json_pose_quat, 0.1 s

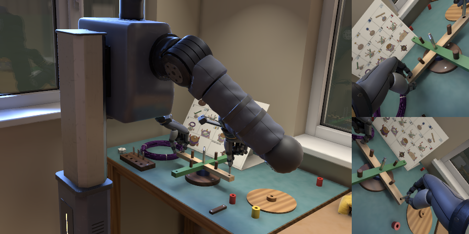R 409 -107 119, 2 1 -100, 91 41 2, 0, tips 15 37 124, 17 55 126, 7 45 63, -10 42 56, -22 42 51. L 392 158 83, 1 0 -100, -95 30 -1, 10, tips 15 -30 124, 15 -65 126, 7 -44 74, -10 -40 66, -22 -39 60. Base. Camera -588 -953 658, 63 73 -28, 76 -64 4
{"right": {"position": [0.409, -0.107, 0.119], "rotation": [0.005, 0.544, 0.839, 0.007], "gripper": 0.000, "thumb": [0.015, 0.037, 0.124], "index": [0.017, 0.055, 0.126], "middle": [0.007, 0.045, 0.063], "ring": [-0.010, 0.042, 0.056], "little": [-0.022, 0.042, 0.051]}, "left": {"position": [0.392, 0.158, 0.083], "rotation": [0.002, -0.593, 0.805, -0.002], "gripper": 0.010, "thumb": [0.015, -0.030, 0.124], "index": [0.015, -0.065, 0.126], "middle": [0.007, -0.044, 0.074], "ring": [-0.010, -0.040, 0.066], "little": [-0.022, -0.039, 0.060]}, "base": [0.000, 0.000, 0.000]}

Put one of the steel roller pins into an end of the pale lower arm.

{"right": {"position": [0.408, -0.108, 0.115], "rotation": [0.009, 0.542, 0.841, 0.012], "thumb": [0.017, 0.047, 0.121], "index": [0.018, 0.045, 0.122], "ring": [-0.010, 0.043, 0.056], "little": [-0.021, 0.042, 0.051]}, "left": {"position": [0.393, 0.158, 0.082], "rotation": [0.001, -0.592, 0.806, 0.001], "thumb": [0.015, -0.029, 0.124], "middle": [0.006, -0.043, 0.074], "little": [-0.021, -0.039, 0.059]}}
